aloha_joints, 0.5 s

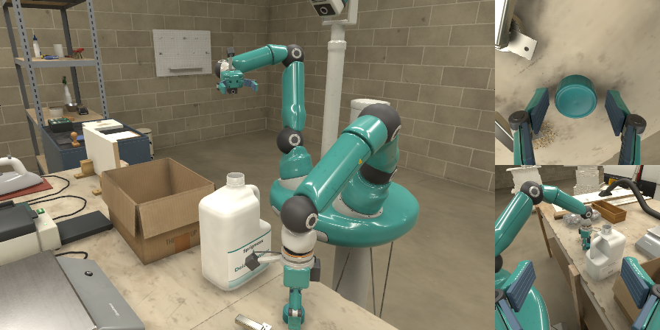R joints 22 -20 119 60 85 77, 327 -162 424, 33 92 -20, 94 -34 -3, 96. L joints 13 42 82 -24 54 135, 553 340 18, -1 0 -100, -71 -70 0, 67. Torso joints 580. Camera 986 749 559, -57 -75 -33, -80 60 0
[0.231, 0.729, 1.428, -0.426, 0.951, 2.365, 0.70, 0.376, -0.357, 2.080, 1.046, 1.478, 1.339, 1.00, 0.580]

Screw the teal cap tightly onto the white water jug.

[0.231, 0.729, 1.425, -0.425, 0.954, 2.363, 0.10, 0.376, -0.357, 2.080, 1.046, 1.478, 1.339, 1.00, 0.580]
